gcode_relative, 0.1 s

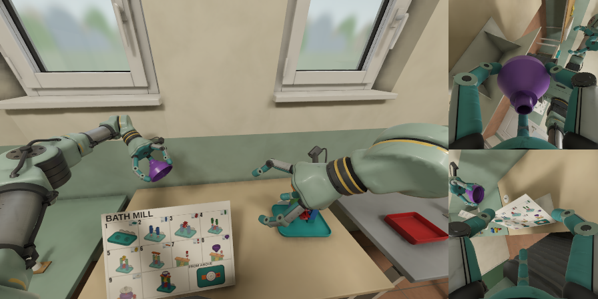R 392 -50 407, 32 61 -72, -48 -55 -68, 104, tips 0 -60 147, 52 30 146, -52 30 147. L 504 317 347, -35 -76 -55, 32 -65 69, 81, tips 0 48 147, 41 -24 146, -43 -25 147. Base. Head 10 30. Camera 116 15 686, 85 15 -50, 17 -99 0

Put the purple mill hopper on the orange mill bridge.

T1 G91 G1 X4.5 Y8.3 Z-5.7 A3.5 B-6.3 C2.4 S103.8
T2 G91 G1 X-4.6 Y-23.0 Z0.5 A-3.7 B-0.5 C-0.8 S66.3
